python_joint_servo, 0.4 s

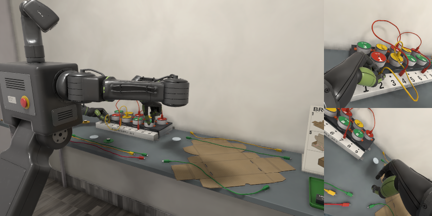R joints 86 71 -92 135 49 -76 69, 409 -256 972, 0 -8 -100, 100 0 0, 9, tips 15 30 124, 15 64 125, 7 43 74, -10 40 66, -21 39 60. L joints 31 43 -39 76 106 -30 1, 582 194 861, 10 -81 -57, -99 -4 -11, 0, tips 23 -38 124, 16 -58 127, 6 -44 67, -10 -42 59, -22 -41 54. Torso joints 429. Base. Camera -524 -866 1339, 83 49 -26, 51 -86 0
right.servo_j([1.505, 1.233, -1.609, 2.364, 0.856, -1.329, 1.209])
right.gripper.move(0.009)
right.move_thumb(0.015, 0.030, 0.124)
right.move_index(0.015, 0.064, 0.125)
right.move_middle(0.007, 0.043, 0.074)
right.move_ring(-0.010, 0.040, 0.066)
right.move_little(-0.021, 0.039, 0.060)
left.servo_j([0.546, 0.746, -0.687, 1.323, 1.853, -0.518, 0.011])
left.gripper.move(0.000)
left.move_thumb(0.023, -0.038, 0.124)
left.move_index(0.016, -0.058, 0.127)
left.move_middle(0.006, -0.044, 0.067)
left.move_ring(-0.010, -0.042, 0.059)
left.move_little(-0.022, -0.041, 0.054)
torso.move(0.429)
base.move(0.000, 0.000, 0.000)

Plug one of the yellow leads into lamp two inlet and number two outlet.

right.servo_j([1.506, 1.234, -1.609, 2.366, 0.857, -1.330, 1.209])
right.move_ring(-0.010, 0.040, 0.065)
left.servo_j([0.609, 0.805, -0.811, 1.373, 1.780, -0.458, 0.229])
left.move_thumb(0.018, -0.056, 0.117)
left.move_index(0.020, -0.036, 0.117)
left.move_middle(0.006, -0.045, 0.064)
left.move_ring(-0.010, -0.043, 0.057)
left.move_little(-0.021, -0.041, 0.053)
